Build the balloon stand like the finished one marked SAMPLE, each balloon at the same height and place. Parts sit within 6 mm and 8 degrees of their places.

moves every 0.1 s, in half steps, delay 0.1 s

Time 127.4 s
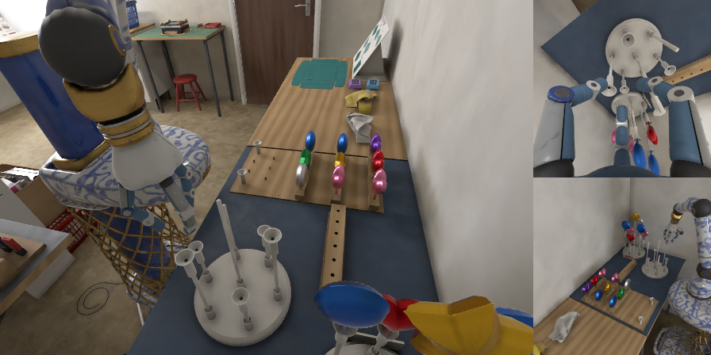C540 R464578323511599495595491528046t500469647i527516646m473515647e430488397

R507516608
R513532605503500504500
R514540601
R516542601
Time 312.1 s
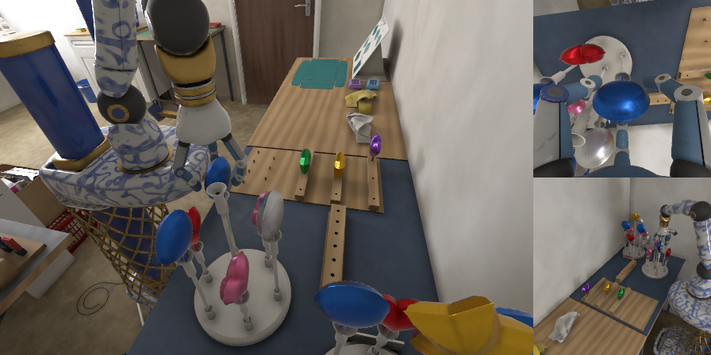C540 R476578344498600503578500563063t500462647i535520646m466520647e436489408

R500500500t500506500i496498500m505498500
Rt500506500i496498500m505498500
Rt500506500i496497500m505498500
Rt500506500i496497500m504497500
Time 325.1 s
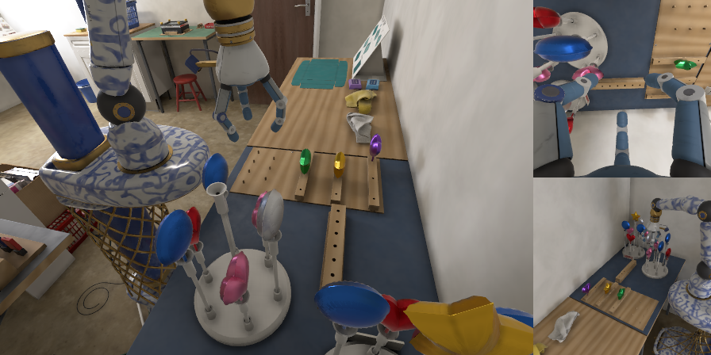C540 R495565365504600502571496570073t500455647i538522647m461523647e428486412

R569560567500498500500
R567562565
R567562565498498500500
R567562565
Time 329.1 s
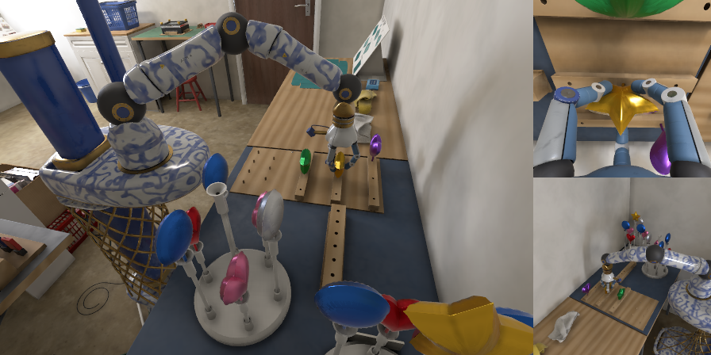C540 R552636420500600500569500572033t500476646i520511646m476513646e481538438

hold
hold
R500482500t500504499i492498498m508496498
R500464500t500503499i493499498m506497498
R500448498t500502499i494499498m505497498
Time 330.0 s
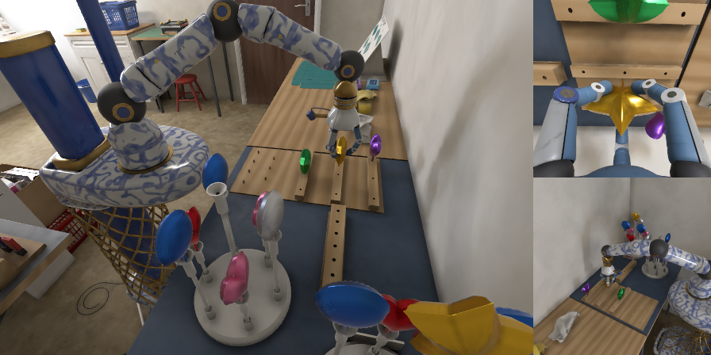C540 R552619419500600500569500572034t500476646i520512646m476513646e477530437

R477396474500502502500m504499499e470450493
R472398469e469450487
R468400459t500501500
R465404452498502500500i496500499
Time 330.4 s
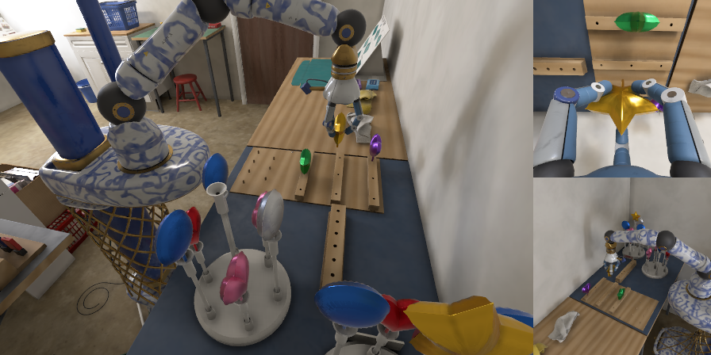C540 R547596413500600500570500572034t500475646i520512647m476514646e471518435

R462408450
R458412447
R455414443500502502500
R452420440e469466475
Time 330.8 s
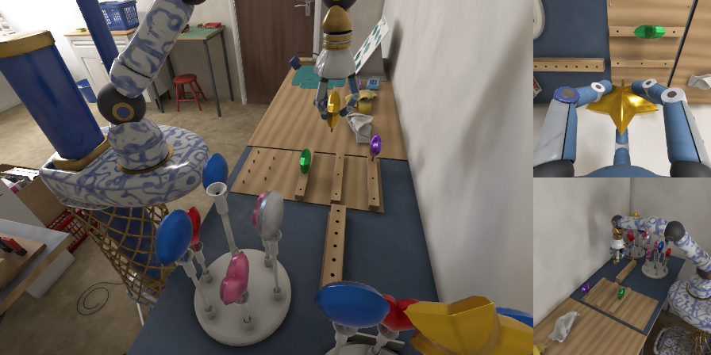C540 R539577402501600500570500571035t500475646i520512647m476514646e462508429

R450424436e469470477
R447428432i497500499
R444432429498502502500
R442440427
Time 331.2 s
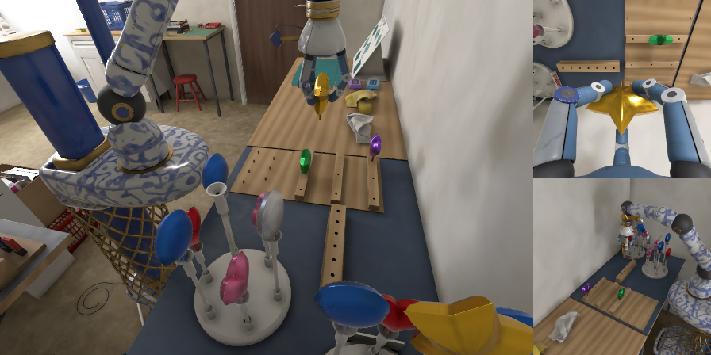C540 R528561389500600500571500570035t500475646i520512647m476514646e455500424

R442446425
R439456420500502500500
R434466416
R432476415498502502500e477486476
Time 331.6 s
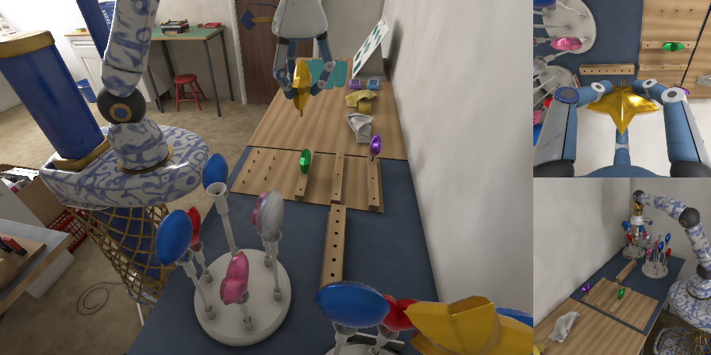C540 R515551372500600500572500570035t500475646i521512647m476514646e448495417

R432484415e484490477
R434492414e485492472
R433498412500502500500e486494470
R433504411e492496469
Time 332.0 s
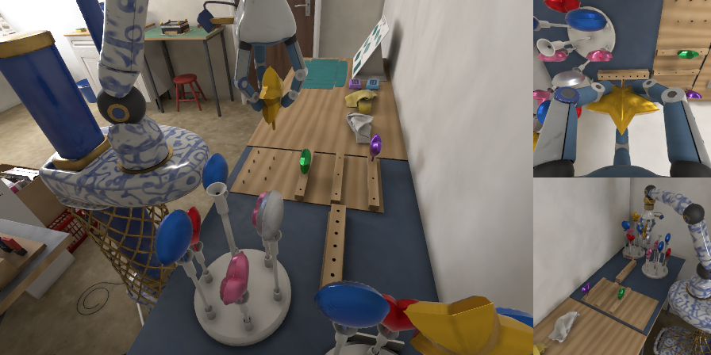C540 R501548354499600500572501569035t500475646i521512647m476514646e443492411

R433508412e496498468
R433510412e502502467
R436512414
R444512425
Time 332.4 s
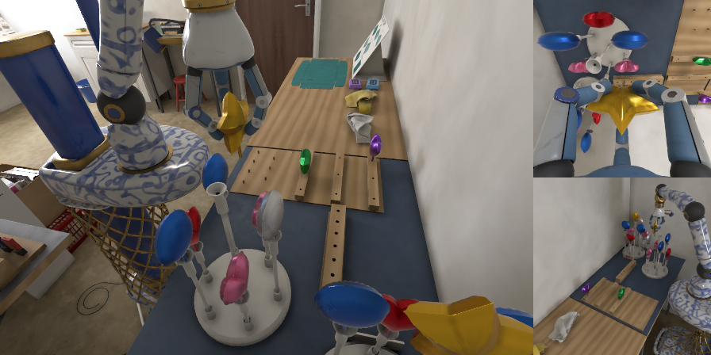C540 R487549335500600500573500569035t500475646i521512647m476514646e442492404

R457510443
R476506470
hold
R500498500
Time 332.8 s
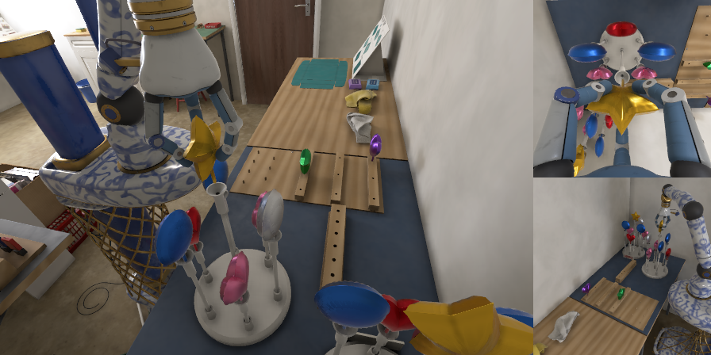C540 R480551325500600500573500569035t500475646i521512647m476514646e443493398

hold
R500502500t500500499m504499499
R500512500498498500500m503499499
R500520498498496500500i498500499
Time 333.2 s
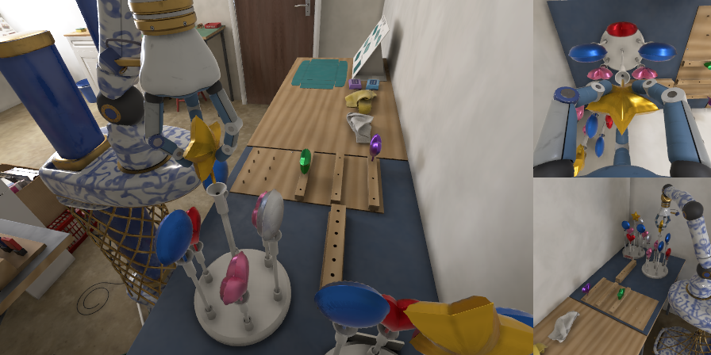C540 R479552325499600500573501569035t500475646i521512647m476514646e443493398

R500520498
R500518498t500499500m502499499
R502516500t500499501
R500518500t500500501i498499500
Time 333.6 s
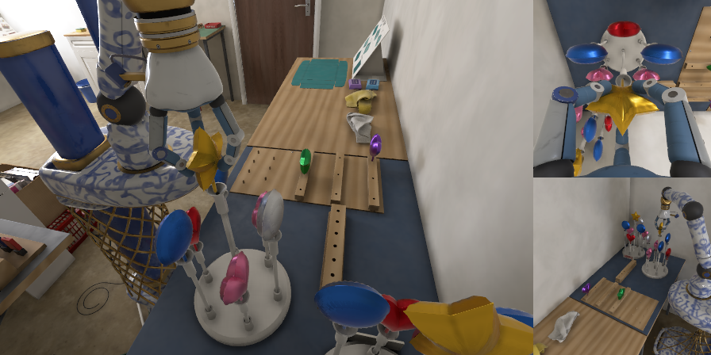C540 R479556325499600499572501570036t500474646i521512647m475514646e443493398

R500520500
R500518500
R500512502
hold
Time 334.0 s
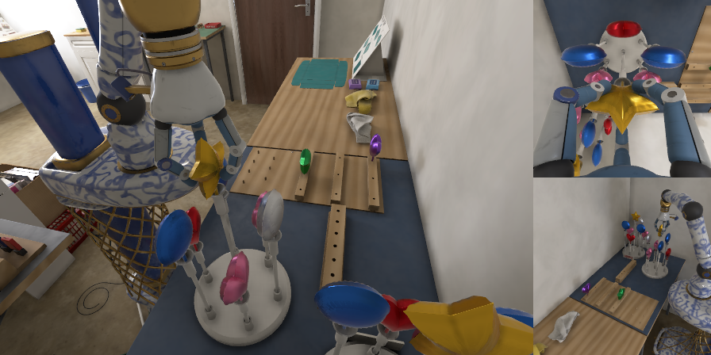C540 R479560325499600499572501570036t500474647i521512647m475514646e443493398

R500500500
hold
hold
hold
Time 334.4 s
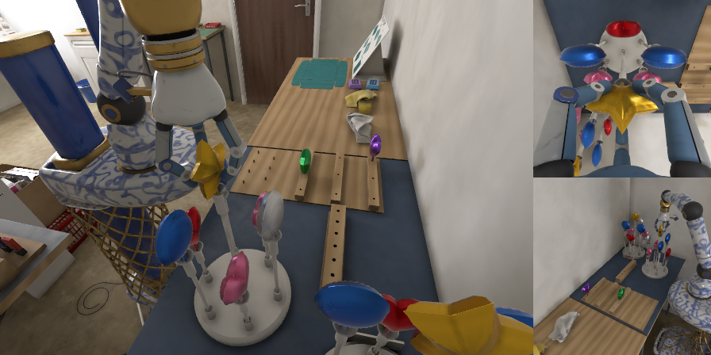C540 R479560325499600499572501570036t500474647i521512647m475514646e443493398

Ri498500499
hold
hold
R500502500502500500500
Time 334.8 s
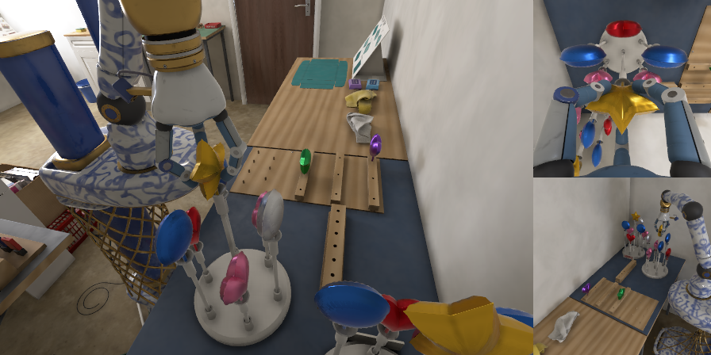C540 R479560325499600499572501570036t500474647i521512647m475514646e443493398

R502502500504500497500
hold
R500500500
Rm502500500
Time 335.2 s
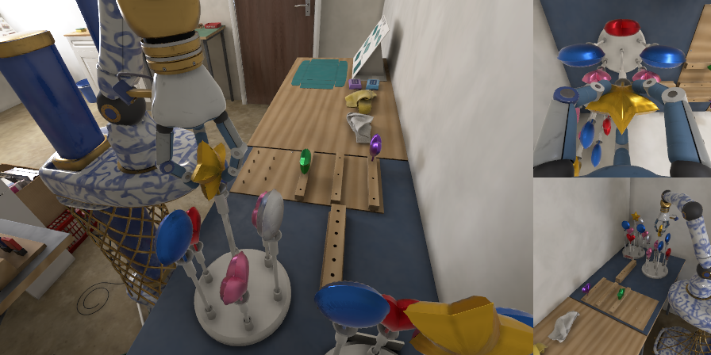C540 R480560325500600501572499570036t500474647i521512647m475514646e443493398

hold
hold
hold
hold
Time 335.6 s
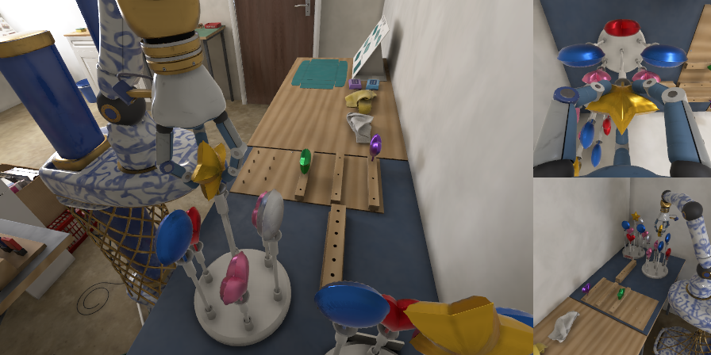C540 R480560325500600501572499570037t500474647i521512647m475514647e443493398

R500496502498500500500
hold
R498496502
hold
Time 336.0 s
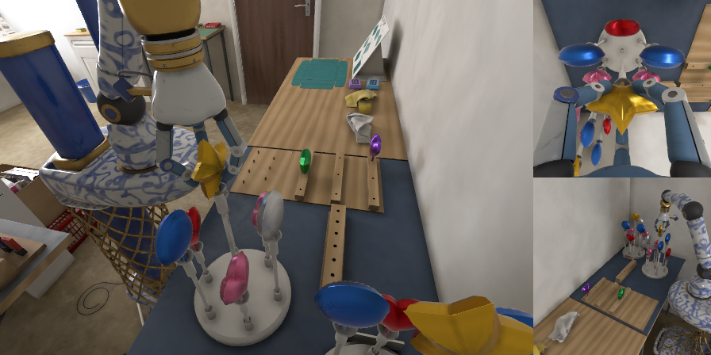C540 R480560325500600500572500570037t500474647i521512647m475514647e443493398

hold
hold
hold
Rt500499500i500501500
Rt500498500i502502500m501500500
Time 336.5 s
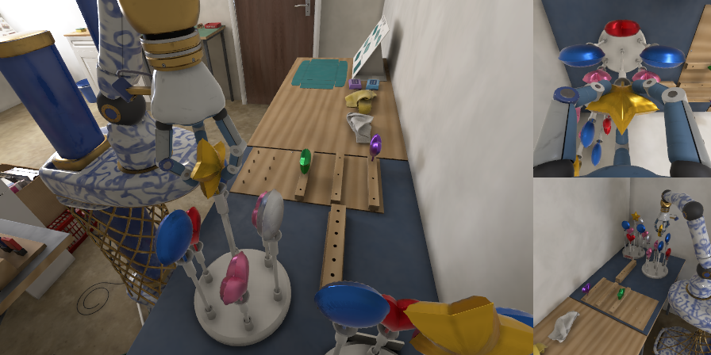C540 R480560325500600500572500570037t500474647i521512647m475514647e443493398

Ri503502500
hold
hold
hold
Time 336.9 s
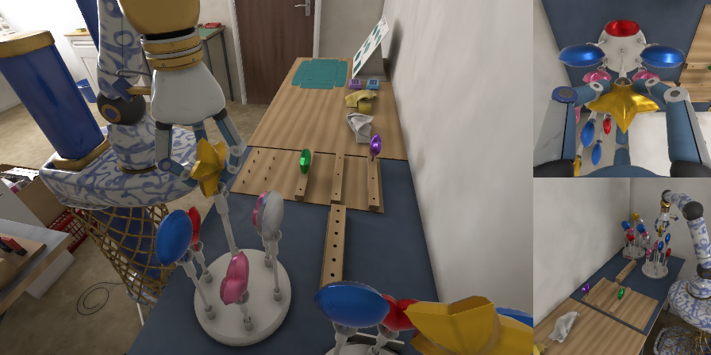C540 R480560325500600500572500570040t500473647i524513647m475514647e443493398

hold
hold
Rt500494500i504503500m496502500
Rt500489500i509506500m491505500
Rt500485500i513508500m487507500
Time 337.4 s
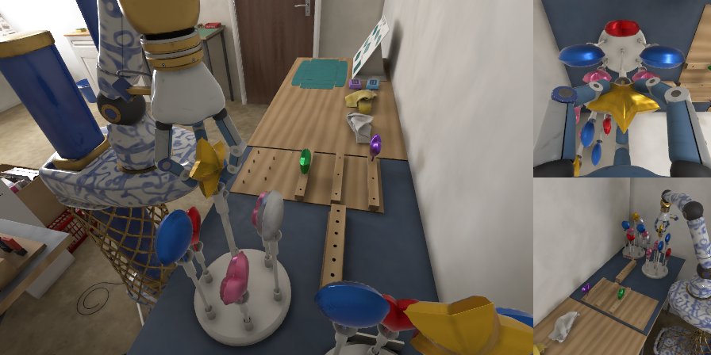C540 R480560325500600500572500570042t500471647i525514647m475514647e443493398

hold
hold
Rm497502500
hold
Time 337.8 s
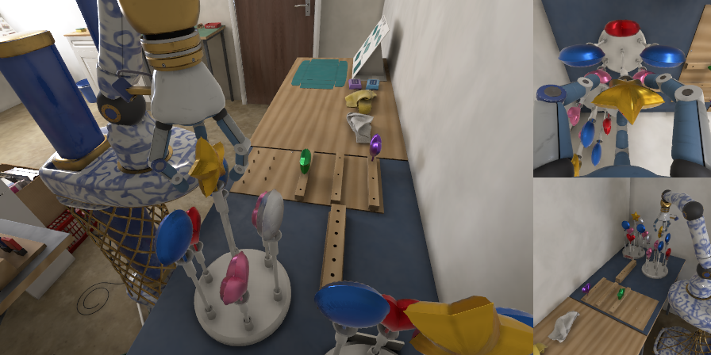C540 R480560325500600500572500570070t500457647i537522647m463521647e443493398

hold
hold
hold
hold
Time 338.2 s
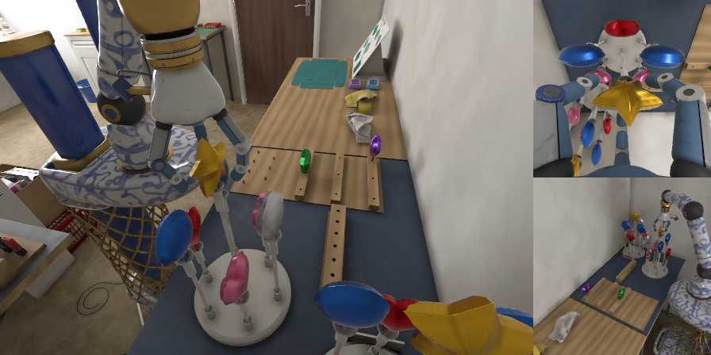C540 R480560325500600500572500570071t500456647i538522647m462522647e443493398

hold
hold
hold
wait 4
R495504507495500497500t500505500i496497500m505497500
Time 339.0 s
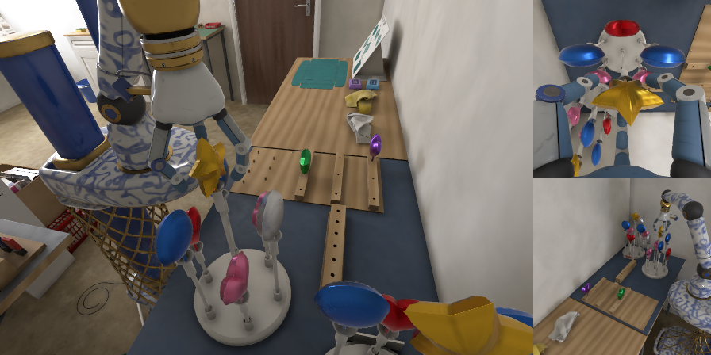C540 R480560325500600500572500570071t500456647i538522647m462522647e443493398

R492506514491500494500
R492504512t500505500i496497500
R497502505t500505500i495497500m505497500
Rt500505500i495497500m505497500
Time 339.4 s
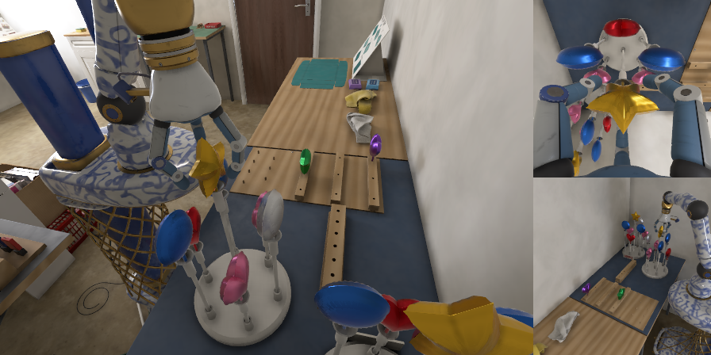C540 R479560327503600496572501570064t500460647i535520647m466520647e438490401

Rt500505500i495497500m505497500
Rt500505500i495497500m505497500
Rt500505500i495497500m505497500
Rt500505500i495497500m505497500
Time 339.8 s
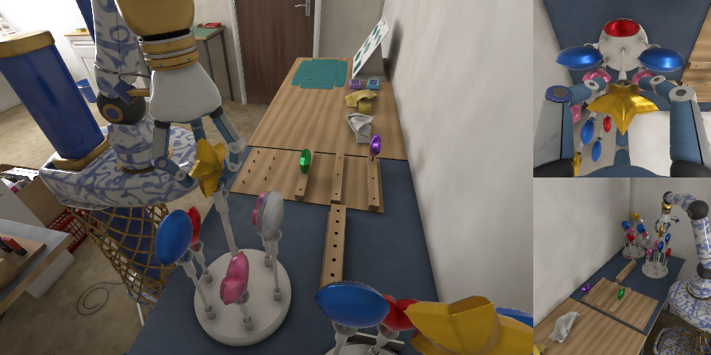C540 R478561327503600496572501570050t500467647i529516647m471516647e438490401

Rt500505500i495497500m505497500
Rt500505500i495497500m505497500
Rt500505500i495497500m505497500
Rt500501500i498499499m502499499
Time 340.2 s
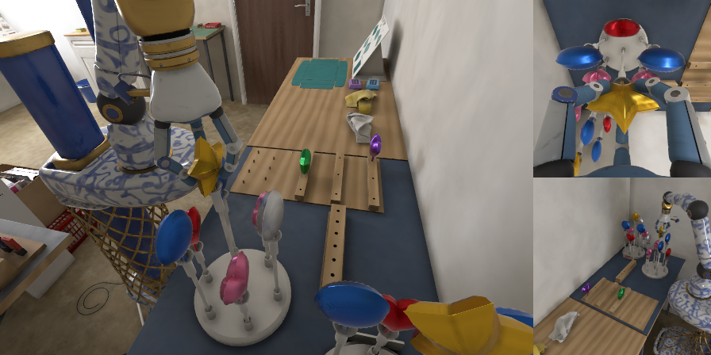C540 R479561327503600496572501570039t500473647i524513647m476513647e438490401

Rt500504498i494497497m506497497
Rt500507497i490495495m511494495
Rt500508497i489494496
Ri490495496
